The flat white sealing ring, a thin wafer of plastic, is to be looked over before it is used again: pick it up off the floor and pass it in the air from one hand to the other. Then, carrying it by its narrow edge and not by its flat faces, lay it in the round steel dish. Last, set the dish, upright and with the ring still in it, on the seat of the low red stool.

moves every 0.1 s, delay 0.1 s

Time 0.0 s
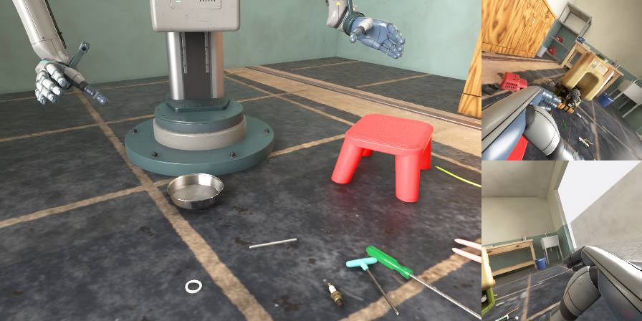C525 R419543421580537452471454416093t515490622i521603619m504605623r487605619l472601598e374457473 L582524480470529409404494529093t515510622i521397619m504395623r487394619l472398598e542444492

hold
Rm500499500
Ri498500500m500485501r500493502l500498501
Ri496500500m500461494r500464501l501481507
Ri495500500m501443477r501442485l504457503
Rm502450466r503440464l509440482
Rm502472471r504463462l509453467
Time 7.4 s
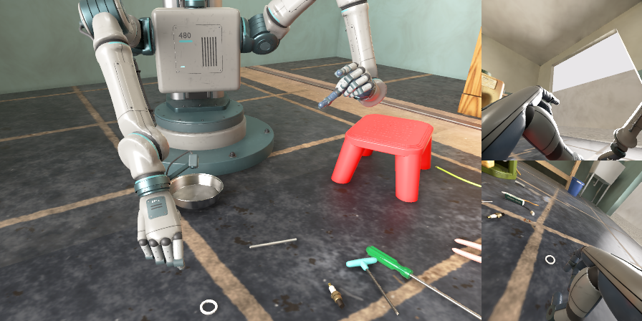C525 R469612380517598504522500402022t516519606i516576606m507536587r491532578l481532570e423509460 L550547455421525444485580558065t515510622i516397619m507464587r491468578l482468571e560481515

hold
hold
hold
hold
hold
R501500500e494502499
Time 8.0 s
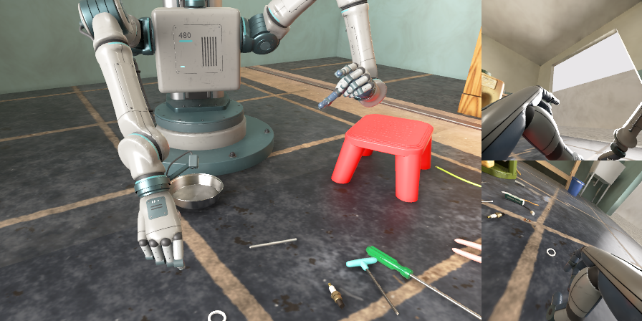C525 R469612380517598504522500402022t516519606i516576606m507536587r491532578l481532570e423510460 L550548455421525444485580558065t515510622i516397619m507464587r491468578l482468571e560481515

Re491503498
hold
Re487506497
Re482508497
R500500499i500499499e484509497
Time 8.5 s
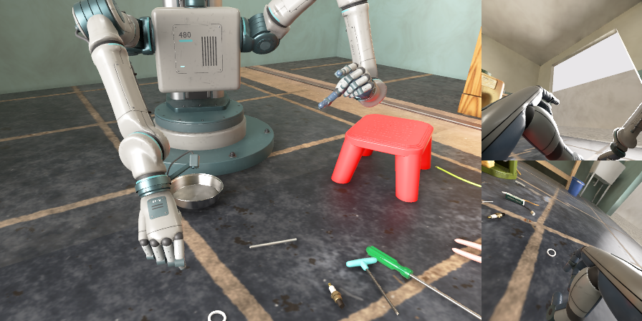C525 R469612380517598504522500402022t516519606i516576606m507536587r491532578l481532570e417512458 L550548455421525444485580558065t515510622i516397619m507464587r491468578l482468571e560481515

R503500498500502499500t500503499i500496499m500500498r500499498l501500499
R505503496500504498500t500500499i500499500m499500500r500499500l501500500
R509506493500508497500t500503499i500497499m500500499r500499499l501500500
R512508489500511496500t500500499i500501500m500500501r500500501l500500501
R516509486500513495500
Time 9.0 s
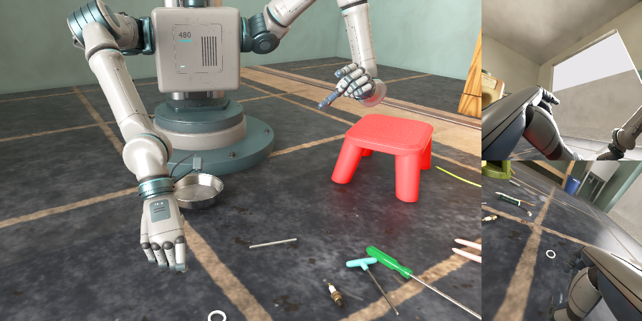C525 R472614377520598502513499401018t516521605i517573605m506536586r492531578l482532570e421516458 L550548455421525444485580558065t515510622i516397619m507464587r491468578l482468571e560481515

R518510485500515494500
R519511485500516494500
R519511485500516494500
R519512485499515495500
R517513487499513496500
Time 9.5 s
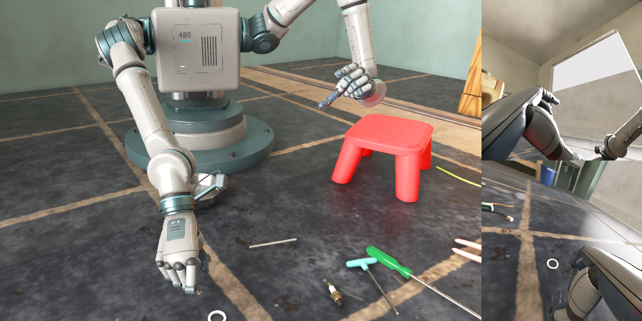C525 R483619368531595494482500402019t516521605i517575605m506536587r492531578l481532570e433531460 L550548455421525444485580558065t515510622i516397619m507464587r491468578l482468571e560481515

R513515491500508497500
R507514494
R503511496499501500500
R501508499
R502505504499500500500
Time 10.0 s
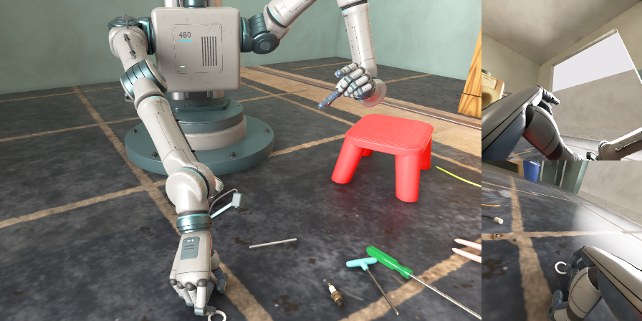C525 R487625365533594492475500403019t516521605i517574604m506536587r492531578l481532570e441551467 L550548455421525444485580558065t515510622i516397619m507464587r491468578l482468571e560481515

R497505512i499501502
R491505521e482445480
R485506526502500500500e491450490
R487505527e504461497
R486505526502500501500e508468502 Le500499500
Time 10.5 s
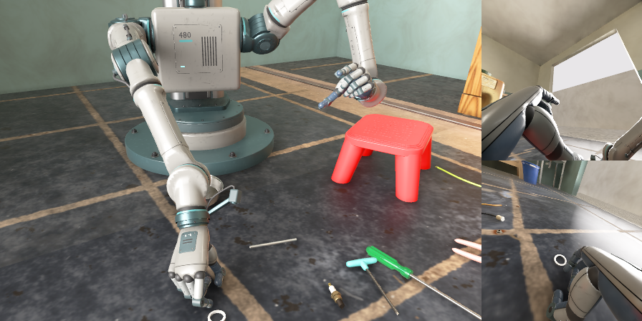C525 R484625373534594490475499403019t517521605i517576605m506536587r492531578l482532570e438529461 L550548455421525444485580558065t515510622i516397619m507464587r491468578l482468571e560481515

R488505522i500499500e505477502
R491504516e500485501
R494500510e497490499
R496494504502499501500i500498500e494491498
R495484499502495504500e491486498
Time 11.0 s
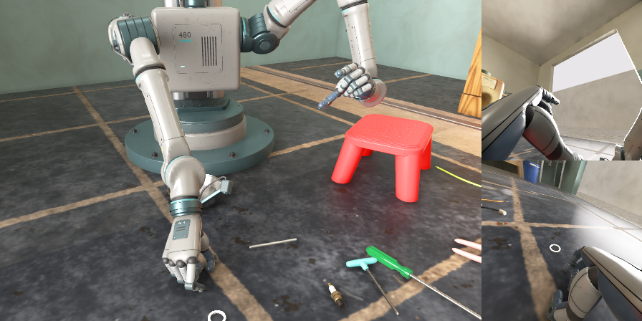C525 R481625380533594491475499403019t517521605i517575605m506536587r492531578l482532570e438520462 L550548455421525444485580558065t515510622i516397619m507464587r491468578l482468571e560481515

R492477496501492507500i500499500
R489478497501491507500i500501500
R485482498502491507500i500501500
R488486498501493505500
R493492499501495503500
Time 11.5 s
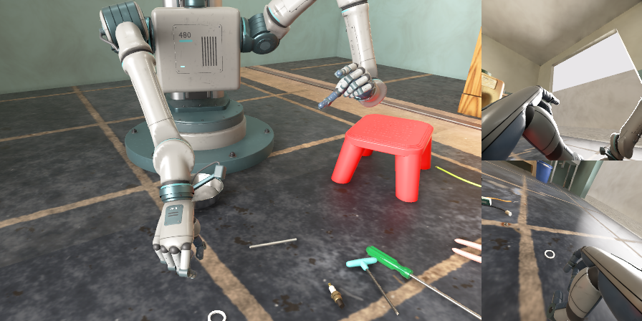C525 R475614378523597497489500401019t517521605i517575605m506536587r492531578l482532570e430512460 L550548455421525444485580558065t515510622i516397619m507464587r491468578l482468571e560481515

R497497500
hold
hold
hold
Re494504497
Re485506496
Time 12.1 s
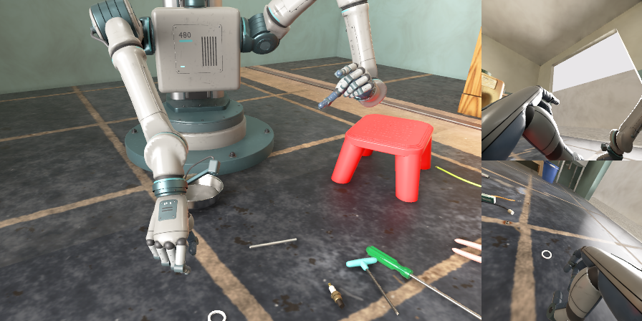C525 R474613378521598499492500400019t517521605i517575605m506536587r492531578l482532570e427512460 L550548455421525444485580558065t515510622i516397619m507464587r491468578l482468571e560481515

R500500500e478509495
R501500500e478513494
R501499499e478515495
Re479517496
Re479519497
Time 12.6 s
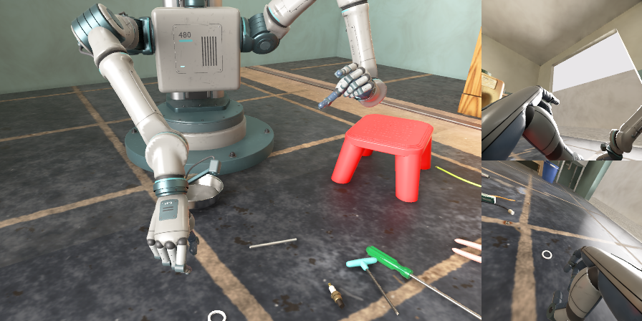C525 R474613378521598499492501400019t517521605i517575605m506536587r492531578l482532570e416519457 L550548455421525444485580558065t515510622i516397619m507464587r491468578l482468571e560481515

R500500500e481520498
R500499500499500500500e482520499
R501500500e484521500 Le501500500
Re486521502
R500500499e489522502
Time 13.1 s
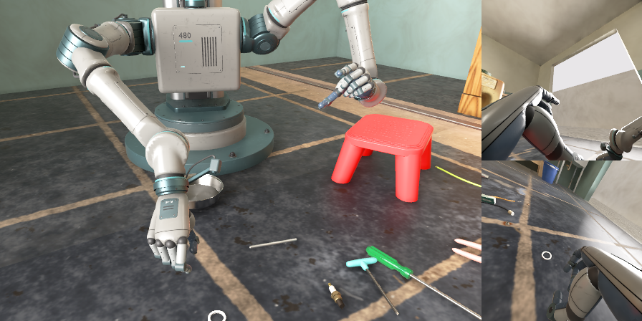C525 R474613378520598498492500400019t517521605i517575605m506536587r492531578l482532570e407530457 L550548455421525444485580558065t515510622i516397619m507464587r491468578l482468571e560481515

R502501497500501498500e495515502
R505503495499503496500e502509501
R511505491498507493500e511510500
R515506486498510491500
R519508483498511489500
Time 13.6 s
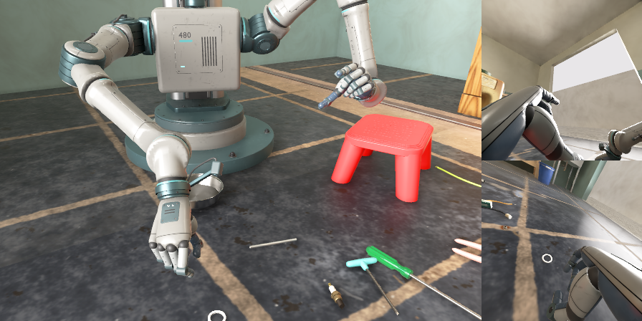C525 R477615375527596495485499401019t517521605i517575605m506536587r492531578l482532570e410537457 L550548455421525444485580558065t515510622i516397619m507464587r491468578l482468571e560481515

R520510480497513488500
R521512480496513487500
R520512481496512488500
R516514485498509491500
R511516490499505496500
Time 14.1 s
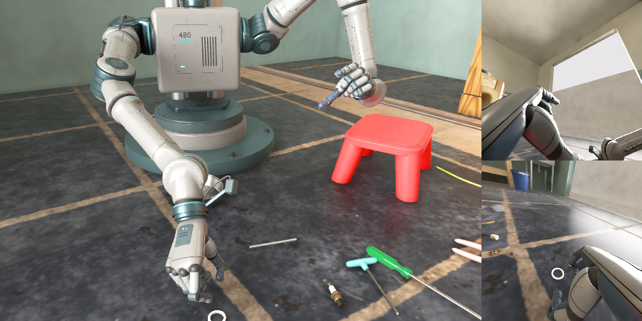C525 R488620364544588483464500407019t517521605i517575605m506536587r492531578l482532570e429548462 L550548455421525444485580558065t515510622i516397619m507464587r491468578l482468571e560481515

R506514495
R502509500498501499500
R501502501
R498501505
R494501513500500501500
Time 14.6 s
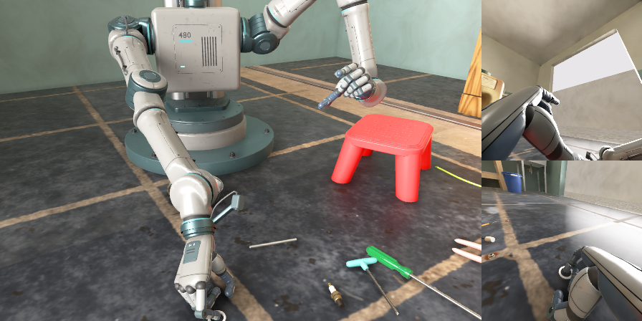C525 R490625363547586480461500408019t517521605i517575605m506536587r492531578l482532570e434551465 L550548455421525444485580558065t515510622i516397619m507464587r491468578l482468571e560481515

R490502520
R489500522
R490500522
R491500522
R491500521
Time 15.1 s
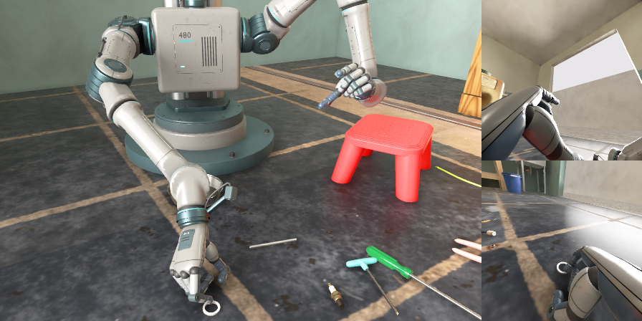C525 R484625375546587480461499408019t517521605i517575605m506536587r492531578l482532570e416543459 L550548455421525444485580558065t515510622i516397619m507464587r491468578l482468571e560481515

R493500517
R496499511
R498494505501499500500
R500489500501498502500
R499486498502494506500e502483497
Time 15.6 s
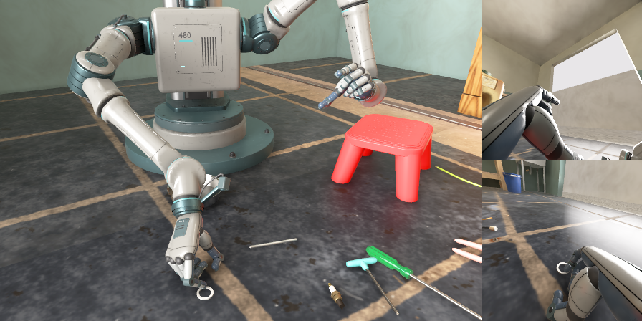C525 R482624380546587481461500408019t517521605i517575605m506536587r492531578l482532570e410540458 L550548455421525444485580558065t515510622i516397619m507464587r491468578l482468571e560481515

R497484497502490509500
R493483496503488511500
R489484497503487513500
R488485497503487512500
R487488498503487511500
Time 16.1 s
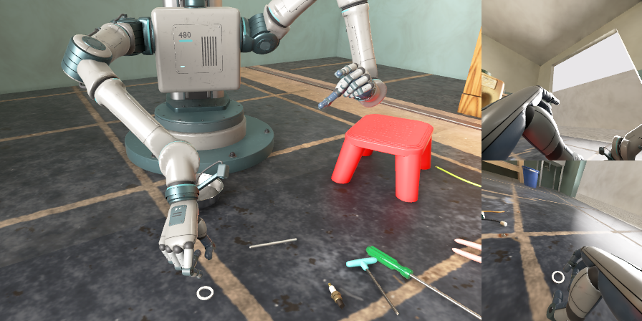C525 R478615379531595492480499402019t517521605i517575605m506536587r492531578l482532570e409530457 L550548455421525444485580558065t515510622i516397619m507464587r491468578l482468571e560481515

R491492499502491509500
R495495500501494506500
R497498500
hold
R500500500
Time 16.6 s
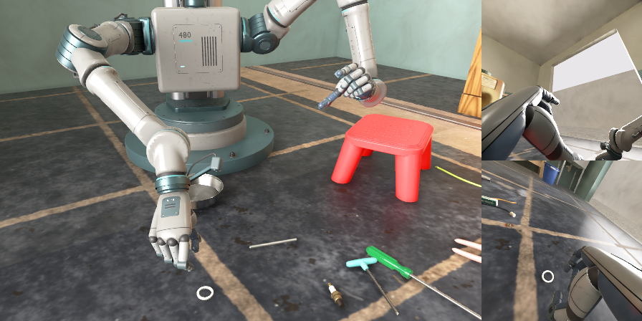C525 R474612379521598498493500400019t517521605i517575605m506536587r492531578l482532570e408527457 L550548455421525444485580558065t515510622i516397619m507464587r491468578l482468571e560481515

hold
R501500499t500501500i500499500
R503504496t500503500i500496499m500500498r500500498l501500499
R506509493t500501500i500499500m500500501r500500499l501500500
R511516488m500500501
R514523483
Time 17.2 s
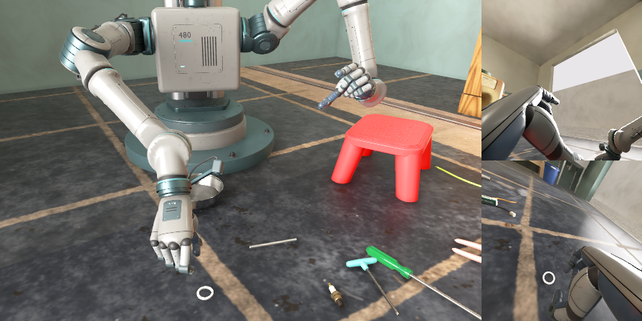C525 R477616375521598499493500400017t517523605i517573605m506536587r492531578l482532570e413531457 L550548455421525444485580558065t515510622i516397619m507464587r491468578l482468571e560481515

R512525487
R506522493
R502515497
R501511499
hold
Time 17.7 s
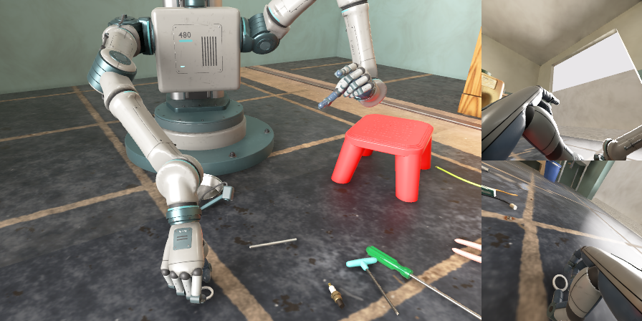C525 R480626372521598499493500400017t517523605i517573605m506536587r492531578l482532570e424541459 L550548455421525444485580558065t515510622i516397619m507464587r491468578l482468571e560481515

hold
Rt501505499i500496500
Rt501512499i501489499
Ri501488499
Rt500502500i500499500
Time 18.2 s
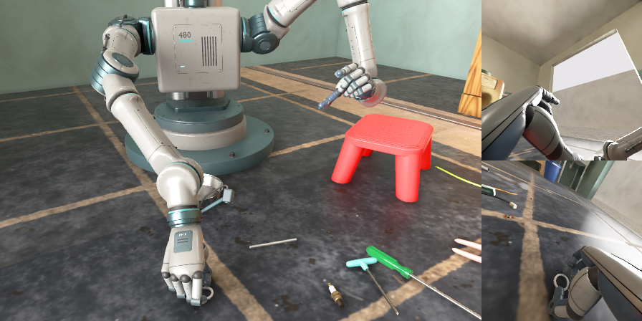C525 R480626371521598498493500400007t517529605i518566605m507536587r492531578l482532570e424541459 L550548455421525444485580558065t515510622i516397619m507464587r491468578l482468571e560481515

Rt500499498i500500499m500499497r500499498l501500499
Rt500501498i500498498m500498496r500499496l501499496
Rt501503498i501496498m500498496l502499496
Ri501496499m500498496r500499496l502499496
Rt501504499i501495499m500498496r500499496l502500496
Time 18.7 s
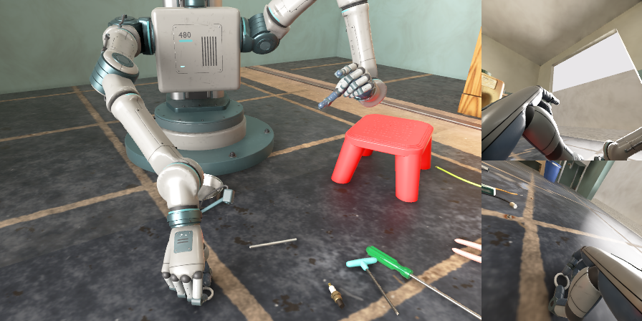C525 R480626372521598498493500400006t518529603i518566604m507534582r492530574l483531566e424541459 L550548455421525444485580558065t515510622i516397619m507464587r491468578l482468571e560481515

Rt500504499m500499496r500499496l501499496
Rm500499496r500499496l501499496
Rm500499496r500499496l500500497 Lt500495500i499504501
R500499501500500499500m500499496r500499496 L499500500500500499500t500488500i499511503
R500494501500500498500m500499496r500499496l500500498 L497500499499501499500t500488500
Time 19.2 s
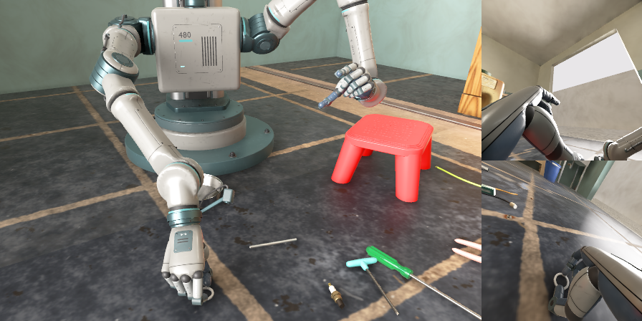C525 R480626372521598498493500400005t518529604i518566605m507532576r492529569l483530560e423541459 L550548455421526444485580558057t515505622i515401620m507464587r491468578l482468571e560481515

R499487501500500495500t500505498i501494498m500500496r500500496l500500498e483492497 L495499498499501499500t500490498i500508502
R498481501500500491500i500495498l500501498 L494498497499502499500t500490491i500508496
R498478502501500487500t499503499i500497499m500501499l500501501 L490497496498503498500t500489487i500511487
R498475503501499484500i500496499m500501501r500501499l501500503 L488497495497503497500t501489487i501511483
R497474506500499481500t500504498i501496498m500501502r500501500 L486496494496504496500t501495493i502509487
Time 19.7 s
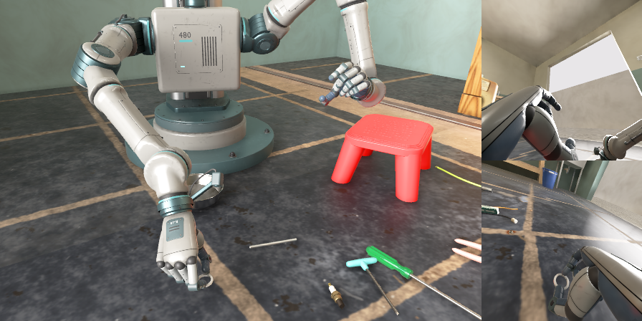C525 R480616373539592499493502400005t517529604i518566605m507532573r492529566l483531558e411535457 L546547453420526447490582556030t516486610i515419611m507464587r491468578l482468571e559481514

R497473509500499480500i501495498 L483496492496505495500t501495496i501503494
R498476512501499480500t500505498m500500499r499500498l500500501 L482496492496505495500i500500501
R498477514500498480500i501494497m500500498r499500497l500500499 L481495492496505496500t500493498i500504499m500501497r500501498l501500498
R498479516500498480500m500500497r499500496 L480495491496505495500t500498500i501502499m500500499r500500499l501500500
R499479517501498480500 L480495491495506495500t500497500i501505498m500501498r500501498l501500498
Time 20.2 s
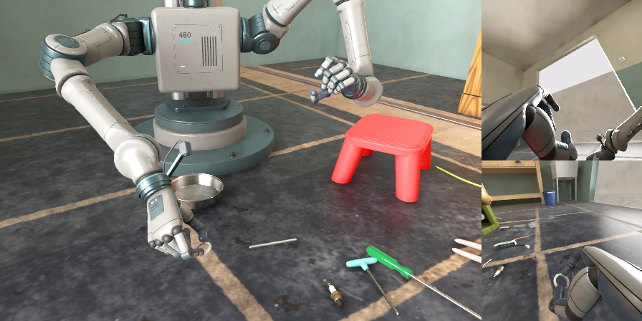C525 R480602379569572499496503400005t517529604i518566605m507533572r492529565l483531558e392533460 L536544449417530452502587549019t516479606i517425605m507464585r491469577l482468570e556479512

R499479517501498480500 L480495492495506495500t500502500i500499500m500499502r500500501l500500501e491498493
R500480518500497480500 L481496492496505495500
R500481519500497480500 L480496491496505495500
R500480520501497480500 L480496491495505496500
R499480520501497481500 L481495492495505496500
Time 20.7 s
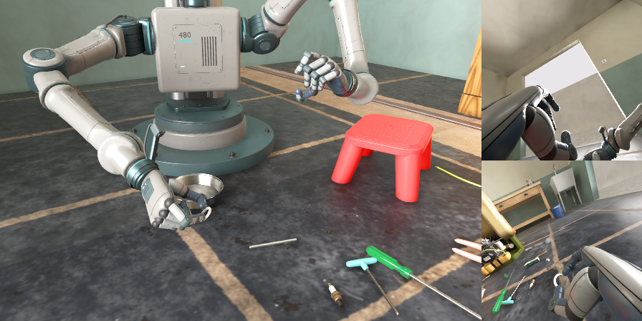C525 R481590389590542504502504400005t517529604i518566605m507533571r492529565l483531557e378542467 L525542445415533458515590541022t516481606i517424605m507463587r491469578l481468570e551478509

R500480520500497481500 L481496492496506495500
R500481521501496480500 L480497492496506495500
R501481522501496480500 L480497491495505495500
R501480521501496481500e492512510 L480498492495505495500
R501481522501496481500e493512510 L479499492496505495500
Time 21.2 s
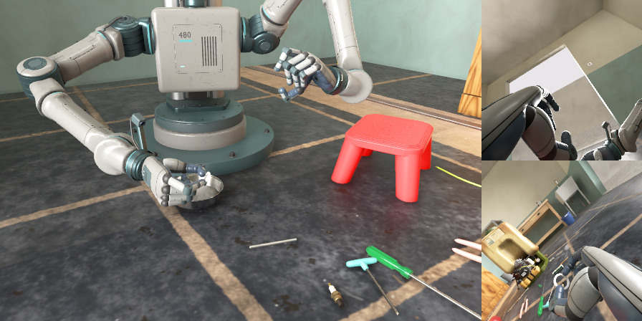C525 R482576402599505511511503401005t517529604i518566605m507533571r492529565l483531557e371548474 L513541440415538465529591530022t516481606i517424605m507463587r491469578l481468570e546477506

R501481523502496480500 L480499492496505495500
R502480523502495480500 L481500492496505495500
R502480523502495481500 L480502492495505496500
R502479524502495481500 L480503492495505496500
R502479524503495481500 L480505492496505495500e486503490
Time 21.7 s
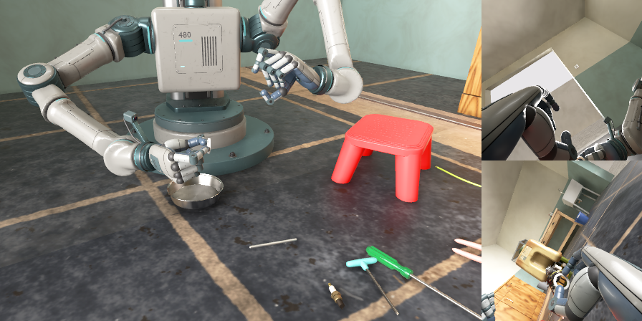C525 R482565414595473517519502402005t517529604i518566605m507533571r492529565l483531557e369552477 L503542436415542469538591520022t516481606i517424605m507463587r491469578l481468570e541478501

R503478525503495481500 L480505492497505496500e485503490
R503478525503495481500 L482505494498503497500
R503478525504495482500e503512504 L485505495498501498500
R503478525504495482500e504512504 L488504496
R503480522504495484500e504510503 L491503497
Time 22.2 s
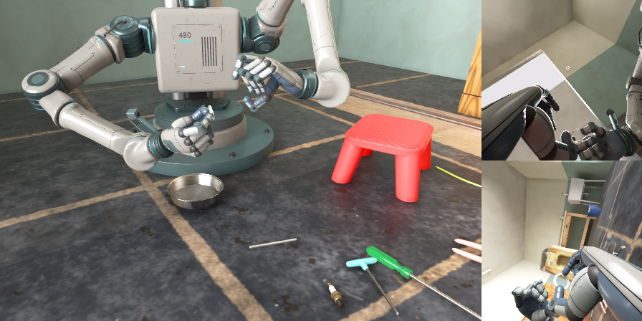C525 R484552427578442522528501404005t517529604i518566605m507533571r492529565l483531557e370557479 L494544433416545472543589514022t516481606i517424605m507463587r491469578l481468570e535479497

R502484517503496488500t500504498i501495498 L493502497
R501491511502498493500r500500499 L496502498
R501496505501499496500t500502499i501497499m500500503r500501500l501500503
Rm500500505r500501502l501501504
R500500500m500500505r500500503l501501505 L500500500
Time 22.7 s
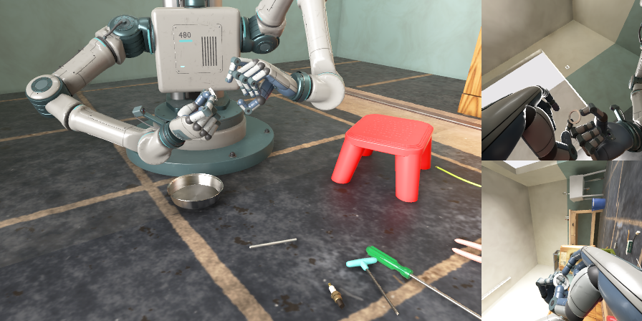C525 R484547433569431523531500405005t517529604i519566605m507533573r492530566l483531559e371560480 L492545433416545471543589514022t516481606i517424605m507463587r491469578l481468570e533479496

Ri500497498m500501504
L499500500t500496498i500504500
Rr499500500l500500502 L494499502499500501500t500496499i500504499m500501499r500500499l501500500
L488499503499499502500i500503500
L481500502498498503500t501496499i501504499
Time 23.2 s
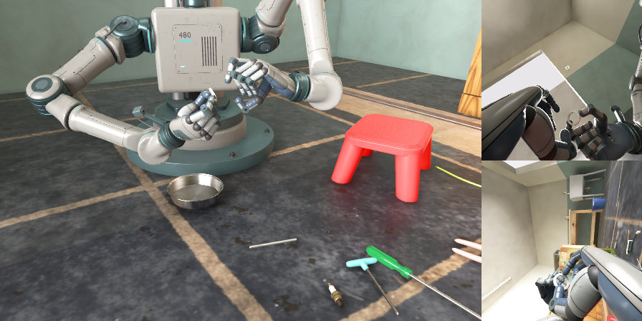C525 R484547433569431523532500405006t518529604i518566605m507534577r492529570l482531562e371560480 L489545433415544470542590514016t516477605i517427605m507464586r491469578l482468570e533479496

L477503501498498503500t501500500i500501501
L482504499t500498499i500503499m500500499r500500499
L488504498t500501500i500499501m500499501r499500500
Lt500501500r499500500
L498501500l500499501
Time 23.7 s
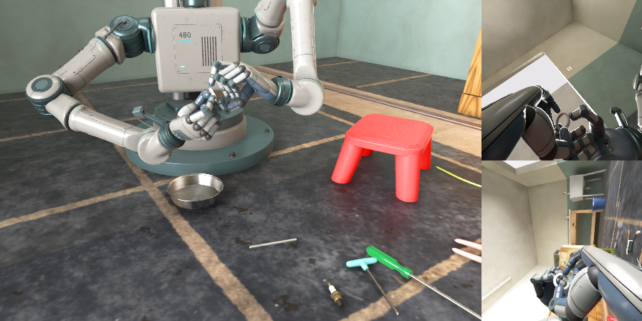C525 R484547433569431523532500405006t518529604i518566605m507534577r491529570l482531562e371560480 L481546433415541468539591513015t517476604i517428605m507464587r491469578l482468570e530480494

hold
Lr501500500
Lt500495500i500505500
Lt500492500l501500500
Lt500497499i500503499m500501498r500501498l501500499
Lt500503500i500503500m499500500r500500499l501500500
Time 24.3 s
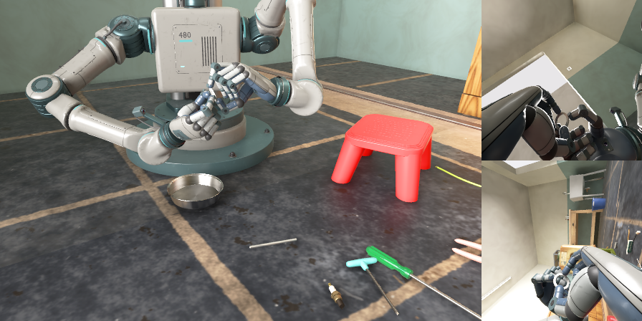C525 R484547433569431523532500405006t518529604i518566605m507534577r491529570l482531562e371560480 L481546433415541468539591513010t517472604i517432606m507464587r492469578l482468570e530480494

Lt500501499i500503499m500500499
Lt500497499i501505498m500502496r500501496l501501497
Li501505498
Lt501495499i501505498m500502496r500501496l502501496
Li501505498m500502496r500501496l502500496
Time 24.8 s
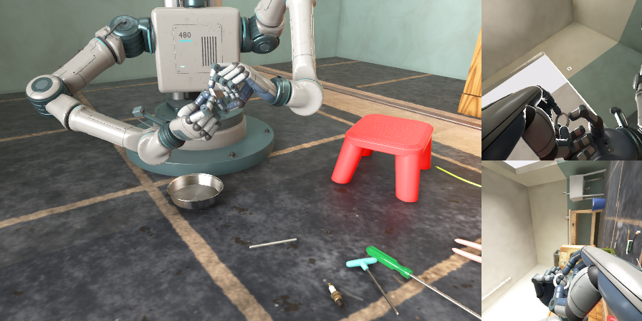C525 R484547433569431523532500405006t517529604i518566605m507534577r491529570l482531562e371560480 L481546433415541468539591513008t517473604i518434605m507466582r492470574l483469567e530480495

Lt501495498i501505498m500501496r500501496l502500496
Lm500501496r500501496l501501496
Lt500495498i500505499m500501496r500501496l500501496
Lm500501496r500501496l500501496
Ri500498499m500500501r500501500 Lm500501496r500501496
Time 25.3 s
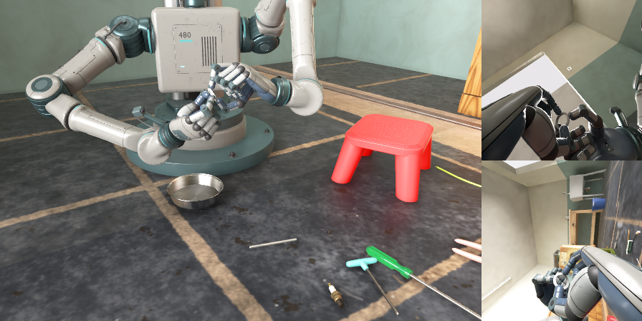C525 R484547433569431523532500405006t518529604i518566605m507534577r491529570l482531562e371560480 L481546433415541468539591513005t518471604i518435605m507468576r492471569l483470560e530480495

Rt500501500i500499500r500501500 Lm500501496r500501496l501499498
Rt500499500i500501500m500500499r500500499l500500499
Rt500497500i500503500m500500499r500499499l500500499 Li501506497m500500497r500500497l500499499
Rt499494502i499505500
Rt499492501i499508500m500501504r500501503l500501502
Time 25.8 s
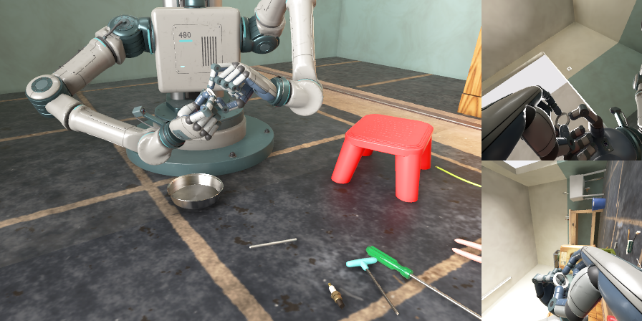C525 R484547433569431523532500405010t518526605i518569605m507534577r492529570l482531561e371560480 L481546433415541468539591513005t518471604i518435606m507468571r492472565l483469557e530480494

Rm500502507r500501503
Rm500502507r500501503l501500506 Lm500499499r499499498
Rt500499500m499502505r500501505l500501507 L501499500
R496503499m499501503l500500505 L505498502499499500500
R492508497499501501500l500501503 L509497505499498499500
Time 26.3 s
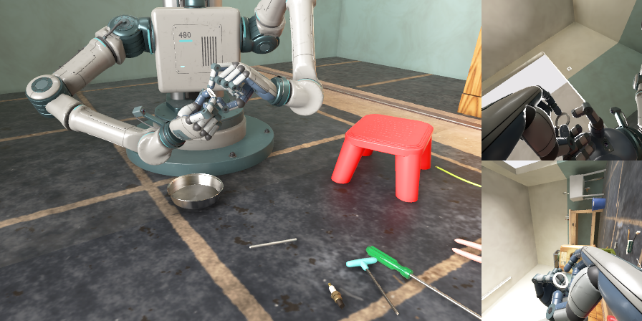C525 R483547433569431523532500405020t517520605i517575605m506536585r492531576l482532569e370559480 L482546433415541468539591513005t518471604i518435606m507467570r492471564l483469556e531480495

R487513495497504504500r500500501l500501502 L505505509498493498500
R483516495496506507500m500500501 L498516514497488496500
R481516495494508510500 L494521515498485495500e492494504
R482513495493510512500 L492522514499484494500
R482510496493510513500 L490524514500483493500
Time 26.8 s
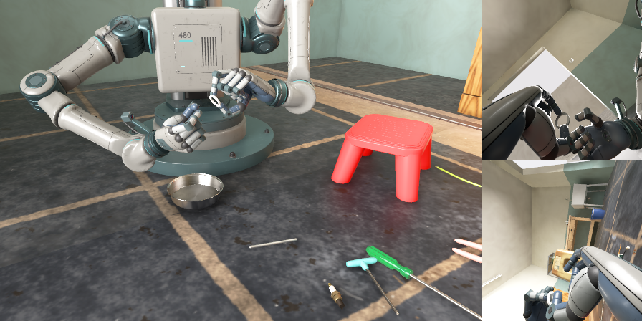C525 R475555430581444519520495402020t517520605i517575605m506536586r492531578l482533570e364557484 L482554439428546449543588519005t518471604i518435606m507467570r492471564l483469556e529477498

R481508497493510514500 L488525515501483492500
R479508497493509515500 L487527516504483491500
R479507497493508515500e482487517 L486529515507484491500
R479505497493508515500 L486531515510487490500
R479504497494507516500 L486532515512490490500
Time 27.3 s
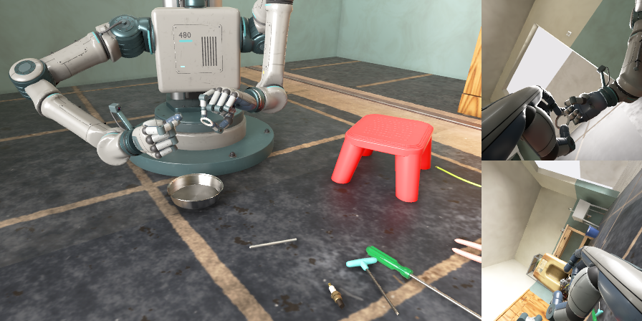C525 R464560428595471510506486401020t517520605i517575605m506536587r492531578l482533570e354549492 L476570447454562436548578540005t518471604i518435606m507467570r492471564l483469556e520476496

R480502497494506516500 L488529514513493490500
R479501498494506516500 L488528512515496489500
R480500498493505516500 L490526510516499489500e485495506
R480501498493504516500 L491525508516501489500e500496504
R480501498494503516500 L492524506515503489500e503497503
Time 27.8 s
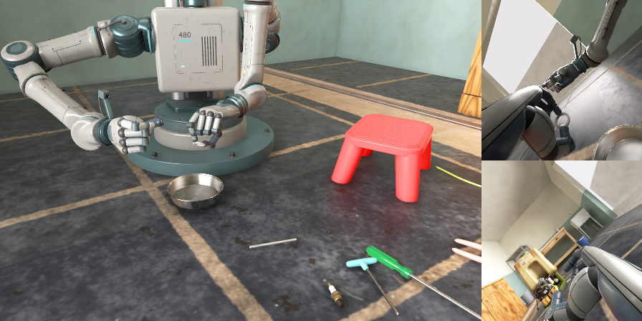C525 R453562426600502502502475403020t517520605i517575605m506536587r492531578l482533570e346538501 L471586454472584454559553561005t518471604i518435606m507467570r492471564l483469556e512475496

R481500498494503517500 L493522505515505489500
R481500498493503517500 L495520504515506489500
R481500498493502517500 L496519502514507489500
R482500499493501517500 L497520501514508489500
R483500499493500516500 L498520500514509489500
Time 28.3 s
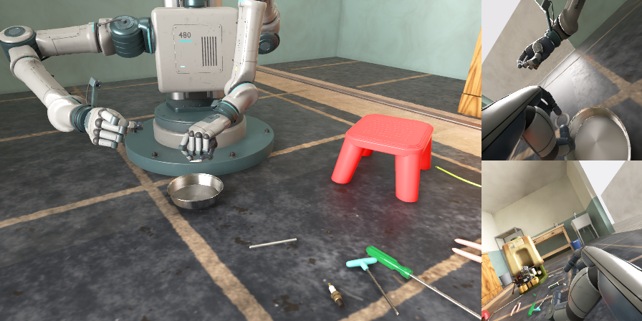C525 R443563425595532495507465407020t517520605i517575605m506536587r492531578l482533570e342530509 L468598457486597481574523563005t518471604i518435606m507467570r492471564l483469556e510476497

R484500498493500515500 L499519498513509489500
R486500498494500514500 L500519498511508490500
R490500499495500510500 L500516499507506493500
R494501500497500506500 L500511499504504496500
R497501500499500503500 L500506499502502498500
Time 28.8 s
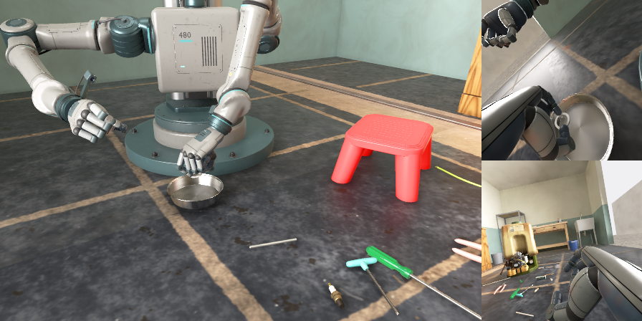C525 R436564424585551491515458411020t517520605i517575605m506536587r492531578l482533570e341526514 L468608457500600499584501555005t518471604i518435606m507467570r492471564l483469556e515481491

hold
R500500500
hold
L500500501
L498504503t498496498
L495509504
L495519504
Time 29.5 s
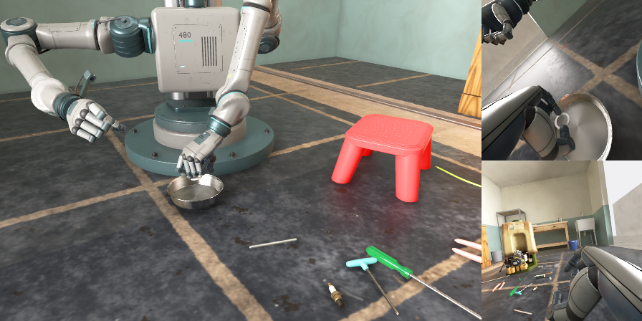C525 R435564424585552491516458411020t517520605i517575605m506536587r492531578l482533570e341526514 L467610457500600500584500555005t517471604i518434606m507467570r492471564l483469556e513483490

L496528504e484520487
L497526502e494521487
L499520501e498517490
L500513500e500512493
L500508500e502508495
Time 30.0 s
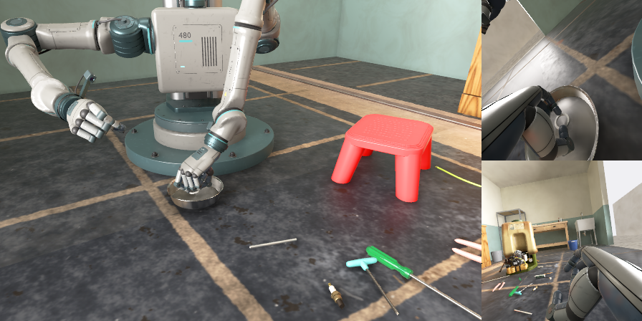C525 R435564424585552491516458411020t517520605i517575605m506536587r492531578l482533570e341526514 L466621458500600500584500555005t516471604i518434606m507467570r492471564l483469556e509492484

L500504500
hold
hold
L500500500500500500500
hold
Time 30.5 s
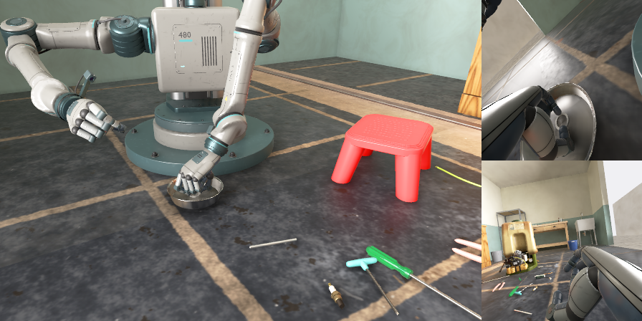C525 R435564424585552491516458411020t517520605i517575605m506536587r492531578l482533570e341526514 L466622458500600499584501555005t516471605i518435605m507467570r492471564l483469556e510493484

hold
hold
L500500500
Lt501495497
hold
